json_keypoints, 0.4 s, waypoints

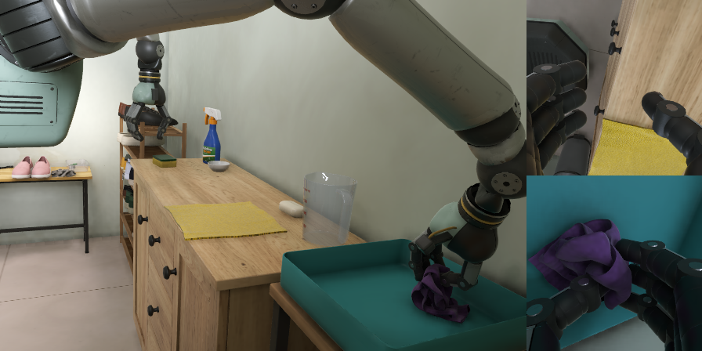R 590 -505 66, 23 45 -86, -4 89 46, 6, tips 0 -8 142, 23 10 145, 0 16 147, -23 7 144. L 410 329 174, 0 0 -100, 100 -1 0, 45, tips 0 32 145, 23 -30 146, 0 -30 147, -23 -30 147. Base. Camera -19 -865 353, 56 80 -22, 82 -56 7
{"right": {"points": [562.2, -559.7, 169.1, 590.6, -516.8, 60.0, 589.5, -493.7, 71.8], "thumb": [0.0, -8.1, 141.9], "index": [23.0, 9.8, 145.3], "middle": [0.0, 15.5, 147.1], "ring": [-23.0, 6.8, 144.2]}, "left": {"points": [410.0, 329.0, 293.9, 442.4, 328.6, 173.9, 377.6, 329.1, 173.9], "thumb": [0.0, 32.1, 145.0], "index": [23.0, -30.4, 146.4], "middle": [0.0, -30.5, 146.6], "ring": [-23.0, -30.3, 146.5]}, "base": [0.0, 0.0, 0.000]}

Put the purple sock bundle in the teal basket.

{"right": {"points": [559.8, -580.0, 157.6, 588.8, -528.6, 52.7, 587.5, -511.4, 62.7], "thumb": [0.0, -2.5, 139.9], "index": [23.0, 5.4, 143.6], "middle": [0.0, 5.7, 143.8], "ring": [-23.0, 6.3, 144.6]}, "left": {"points": [409.1, 330.5, 293.7, 442.1, 329.5, 173.9, 377.1, 329.6, 173.6], "thumb": [0.0, 32.2, 145.0], "index": [23.0, -30.5, 146.4], "middle": [0.0, -29.7, 146.5], "ring": [-23.0, -30.4, 146.4]}, "base": [-0.1, -0.1, 0.000]}
